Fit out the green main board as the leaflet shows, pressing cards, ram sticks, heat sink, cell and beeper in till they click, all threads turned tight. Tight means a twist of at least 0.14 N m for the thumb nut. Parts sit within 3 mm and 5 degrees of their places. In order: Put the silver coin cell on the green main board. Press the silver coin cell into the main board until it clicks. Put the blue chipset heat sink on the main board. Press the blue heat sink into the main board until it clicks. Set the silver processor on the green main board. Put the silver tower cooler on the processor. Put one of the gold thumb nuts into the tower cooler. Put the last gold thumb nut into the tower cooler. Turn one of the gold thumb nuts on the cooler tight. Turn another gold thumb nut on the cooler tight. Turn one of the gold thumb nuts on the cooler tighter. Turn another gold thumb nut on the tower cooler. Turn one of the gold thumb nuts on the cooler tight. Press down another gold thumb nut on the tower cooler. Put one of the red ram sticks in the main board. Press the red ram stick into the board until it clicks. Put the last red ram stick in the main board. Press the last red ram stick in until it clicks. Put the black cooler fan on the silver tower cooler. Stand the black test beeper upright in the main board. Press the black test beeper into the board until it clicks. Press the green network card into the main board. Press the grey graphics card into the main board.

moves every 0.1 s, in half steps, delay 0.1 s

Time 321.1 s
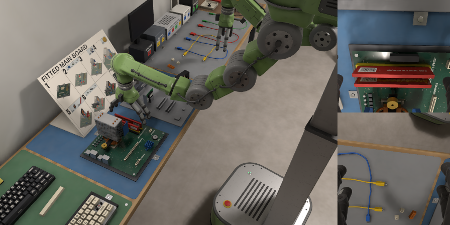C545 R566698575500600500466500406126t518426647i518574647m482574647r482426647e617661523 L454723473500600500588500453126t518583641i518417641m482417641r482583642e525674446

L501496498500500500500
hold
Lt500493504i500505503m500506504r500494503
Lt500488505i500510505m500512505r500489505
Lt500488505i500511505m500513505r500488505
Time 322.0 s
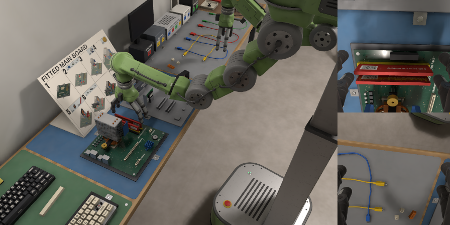C545 R566698575500600500466500406126t518426647i518574647m482574647r482426647e617661523 L453723473500600500588500453122t518570647i518432646m482433647r482568647e525673446

Lt500498500i500505500r500495500
Lt500497500
Lt500497500m500501500
Lt500496500
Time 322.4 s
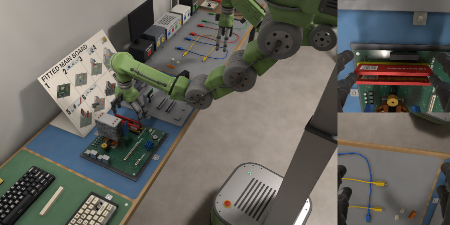C545 R566698575500600500466500406126t518426647i518574647m482574647r482426647e617661523 L453723473500600500588500453113t518566647i518437646m482438647r482562647e525673446

Li500506501m500505501r500495501
Lt500491502i500517502m500517502r500483502
Lt500499500i500503500m500503500r500497500
Li500495499m500495499r500505499
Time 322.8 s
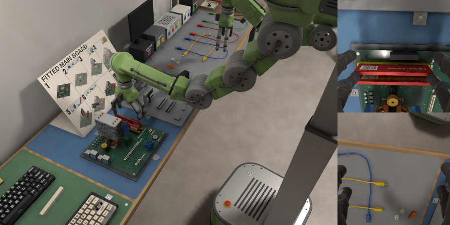C545 R566698575500600500466500406126t518426647i518574647m482574647r482426647e617661523 L453723473500600500588500453095t518558648i518448648m482448648r482552648e525673446

hold
hold
L504508500
L505516498i500499500
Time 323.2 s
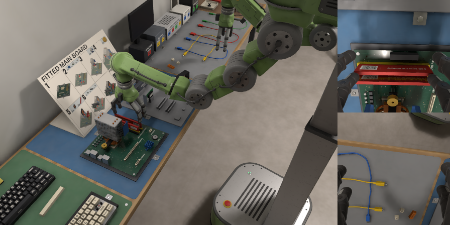C545 R566698575500600500466500406126t518426647i518574647m482574647r482426647e617661523 L453723473500600500588500453107t518562647i518439646m482438647r482562647e525674446

L506526496
L509534495
L513548495
L514556493r500498501
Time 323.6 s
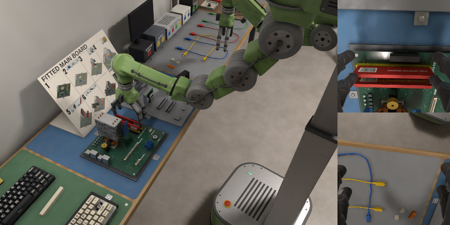C545 R567698575500600500466500406126t518426647i518574647m482574647r482426647e617661523 L454725473498600500588502453108t518562647i518438646m482437646r482564645e526674446

L514560493r500497502
L512560493m500502502r500497503
L494506499501500498500t500499500i500501500m500504502r500496504
Lm500504503r500495505
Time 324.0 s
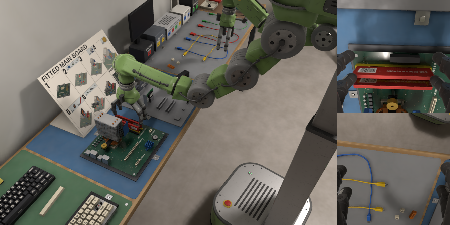C545 R567698575500600500466500406126t518426647i518574647m482574647r482426647e617661523 L454725473498600497588501453108t518562647i518438646m482436645r482563644e525673447

L495510497m500505502r500495503
hold
Lr500489503
L504510495m500500501r500489503
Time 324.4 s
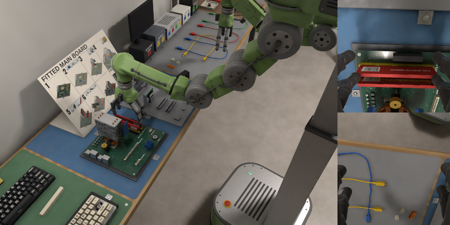C545 R566699575500600500466500406126t518426647i518574647m482574647r482426647e617661523 L452725474497600498588501453106t518561647i518439646m482440647r482566646e525674447

L502508496r500489502
L502506496r500488502
L502506496502500501500m500501500
L504504497r500487502
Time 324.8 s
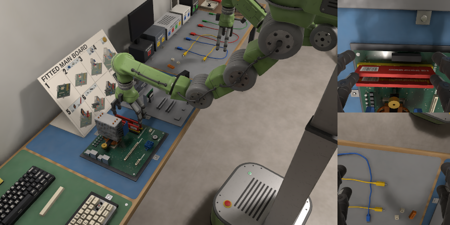C545 R566698575500600500466500406126t518426647i518574647m482574647r482426647e617661523 L453724473498600498588501453106t518561647i518439646m482439647r482564647e525674447

L504502497r500487502
L503500499m500502500r500487502
L503498499r500487502
L503494499502502501500t500501500i500499500m500501500r500488502
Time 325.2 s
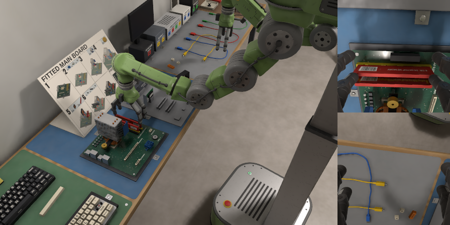C545 R566698575500600500466500406126t518426647i518574647m482574647r482426647e617661523 L453724473498600498588501453106t518561647i518439646m482438647r482562647e526674446

L505486498503504499500
L510474498504512497500
L515460501504524497500m500499500r500495500
L521460501503536499500r500507499
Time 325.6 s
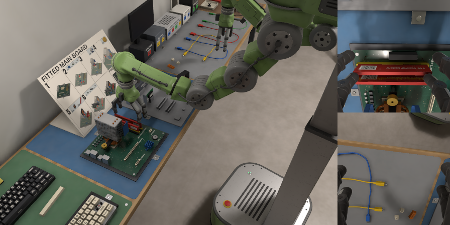C545 R566698575500600500466500406126t518426647i518574647m482574647r482426647e617661523 L455721473499600500585501448108t518562647i518438646m482439647r482552648e526674446

L525462503500548500500r500509498
L526470506500556500500r500508499
L527476508500560500500
L525482512498562499500t500501500r500503500
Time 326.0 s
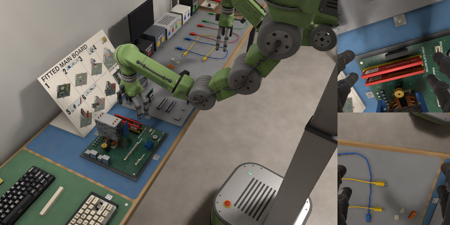C545 R566698575500600500466500406126t518426647i518574647m482574647r482426647e617661523 L460714474499600501561502421108t518562647i518438646m482438647r482560647e529674446

L524484514498562499500
L526484515500560500500
L528484516500560500500
L527486517500562500500
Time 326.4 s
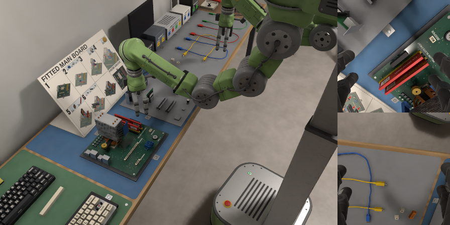C545 R566698575500600500466500406126t518426647i518574647m482574647r482426647e617661523 L465710478499600501514501401109t518563647i518438646m482438647r482563647e532673447

L528488520498562499500
L528488520498562499500
L527488522500560500500
L527488522500560500500
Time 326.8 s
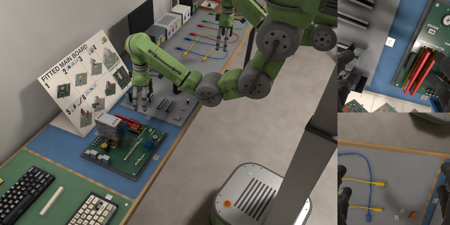C545 R566698575500600500466500406126t518426647i518574647m482574647r482426647e617661523 L470708482499600500474500404109t518563647i518438646m482438647r482563647e535671448

L529490523500562500500
L529490523500562500500
L528492525500560500500
L528492525500560500500i500499500m500499500
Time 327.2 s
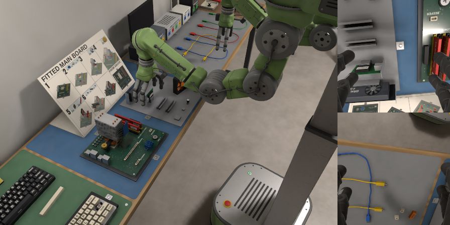C545 R566698575500600500466500406126t518426647i518574647m482574647r482426647e617661523 L477705488499600501430500429109t518563647i518438646m482438647r482563647e539669449

L528492525500560500500
L527492526500560500500
L529492527500562500500
L527494526500562500500
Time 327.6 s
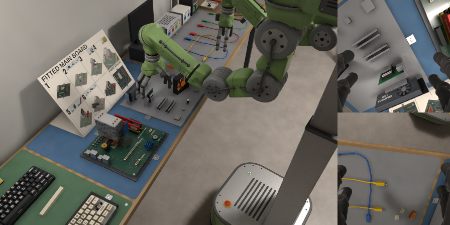C545 R566698575500600500466500406126t518426647i518574647m482574647r482426647e617661523 L482704493499600501408500462110t518563647i518437646m482437647r482563647e542667450

L527494526500560500500
L527494526500560500500
L529496527500560500500
L526496528500560500500
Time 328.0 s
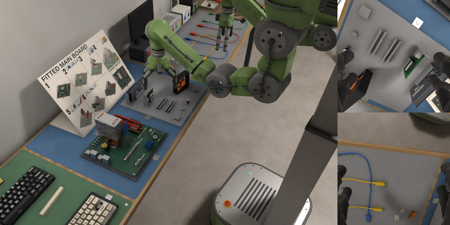C545 R566698575500600500466500406126t518426647i518574647m482574647r482426647e617661523 L487703499500600500400500507110t518563647i518437646m482437647r482563647e545665452

L526496528500560500500
L526496528502560501500
L525498527502560501500
L525498527500560500500t500501500r500501500
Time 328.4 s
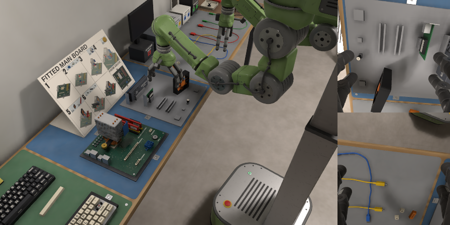C545 R566699575500600500466500406126t518426647i518574647m482574647r482426647e617661523 L493703505500600501413499550110t518563647i518437646m482437647r482563647e547663454

L525498527500562500500
L524500529500562500500
L522500528500560500500
L522500528502560501500
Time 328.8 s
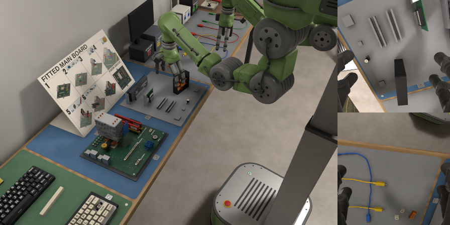C545 R566698575500600500466500406126t518426647i518574647m482574647r482426647e617661523 L498703512500600500445500583111t518564647i518437646m482437647r482563647e548660456

L522500528502560501500
L521502526500560500500
L520502527500560500500
L518504526502560501500
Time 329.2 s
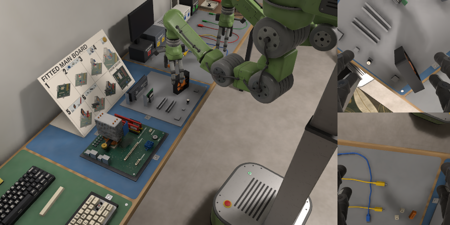C545 R566698575500600500466500406126t518426647i518574647m482574647r482426647e617661523 L503704519500600500493500600111t518564647i518437646m482437647r482563647e549658459

L518504526502560501500
L517504526499560502500i500499500m500499500
L516506527500560500500
L513508528500558500500
